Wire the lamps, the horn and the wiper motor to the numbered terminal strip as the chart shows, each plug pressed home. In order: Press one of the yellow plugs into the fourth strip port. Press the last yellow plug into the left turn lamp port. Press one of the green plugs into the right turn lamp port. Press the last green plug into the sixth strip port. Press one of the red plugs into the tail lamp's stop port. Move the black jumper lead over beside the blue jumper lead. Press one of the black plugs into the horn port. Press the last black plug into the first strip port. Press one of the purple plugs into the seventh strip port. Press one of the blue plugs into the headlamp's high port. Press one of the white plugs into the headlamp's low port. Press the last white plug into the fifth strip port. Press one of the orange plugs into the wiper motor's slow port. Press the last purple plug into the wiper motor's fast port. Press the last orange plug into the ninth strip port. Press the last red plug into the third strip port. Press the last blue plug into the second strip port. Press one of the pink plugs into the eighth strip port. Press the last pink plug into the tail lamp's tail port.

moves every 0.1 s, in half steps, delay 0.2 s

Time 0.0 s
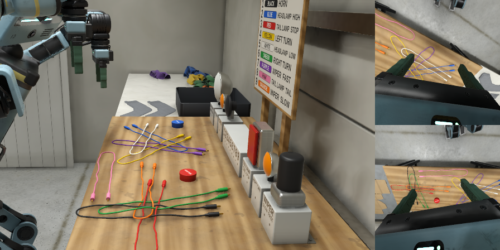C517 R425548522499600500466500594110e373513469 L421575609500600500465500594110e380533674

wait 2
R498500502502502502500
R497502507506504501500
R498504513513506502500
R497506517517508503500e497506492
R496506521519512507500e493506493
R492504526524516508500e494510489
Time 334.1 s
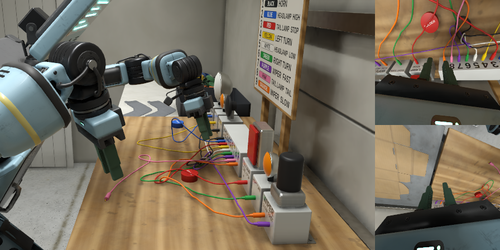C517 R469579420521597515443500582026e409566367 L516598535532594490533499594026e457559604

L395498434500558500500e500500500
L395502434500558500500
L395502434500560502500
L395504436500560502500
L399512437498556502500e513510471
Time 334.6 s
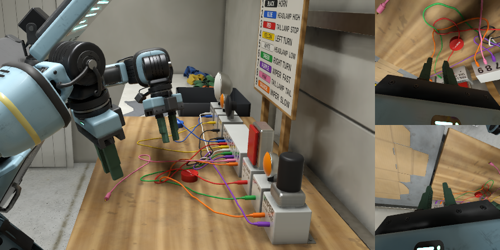C517 R469579420521597515443500582026e409566367 L485597516520594473581499559026e457560605

L401524439498554502500e513512469
Re500500500 L407540443500552500500
L414554448500548500500
L424560455500542502500
L439550462498534502500
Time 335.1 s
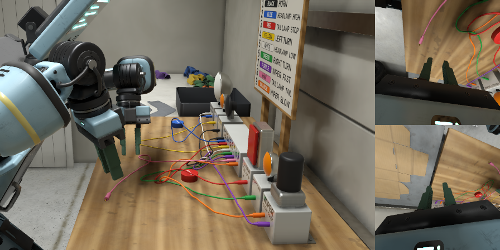C517 R469579420520597515443500582026e408565367 L461604502506594467598500517026e460563598

L456542474498524500500
L471528483500514500500
L487512493500506500500
hold
hold
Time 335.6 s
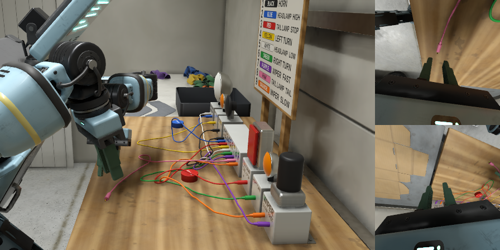C517 R469579420521597515443500582026e409566367 L448614494497594466600500493026e463571589

hold
hold
L502514500e500500502
L502528500
L502542502500502500500
L502552502
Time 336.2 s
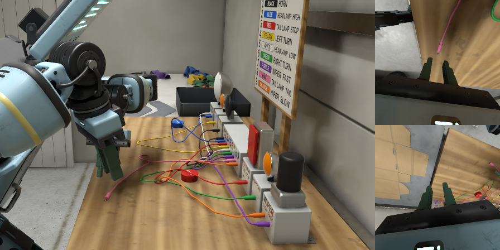C517 R469579420521597515443500582026e409566367 L448616494497594466600500493026e463572589

L502550500
L502540500
L500530500
L500522500
L500510500
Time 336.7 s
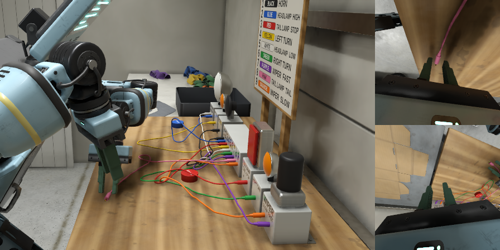C517 R469579420521597515443500582026e409566367 L449627494497594466600500492026e462579589

L500506500
L500506500500500500474
hold
hold
hold
